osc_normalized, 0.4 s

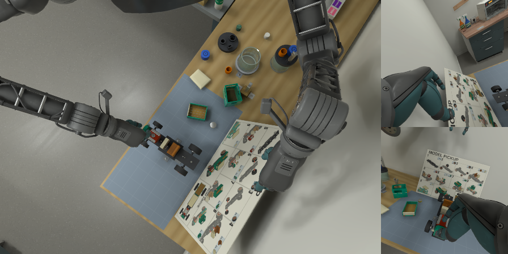R 310 -206 162, -20 27 -94, 80 60 0, 11, tips 15 29 125, 15 64 126, 7 44 64, -10 42 58. L 537 67 406, 0 0 -100, -82 57 0, 35, tips 15 -12 124, 15 -81 125, 7 -44 74, -10 -40 66. Base. Camera 492 -100 1040, -16 5 -99, 28 96 1

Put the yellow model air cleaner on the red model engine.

[0.056, 0.416, 0.011, -0.021, -0.017, 0.342, 0.78, 0.000, 0.010, -0.001, 0.003, -0.007, -0.001, 0.000, 0.008, 0.036, 0.000, -0.009, 0.028, 0.000, 0.000, 0.000, 0.000, 0.000, 0.000, 0.26, 0.000, 0.000, 0.000, 0.000, 0.000, 0.000, 0.000, 0.000, 0.000, 0.000, 0.000, 0.000, 0.000, 0.000, 0.000]
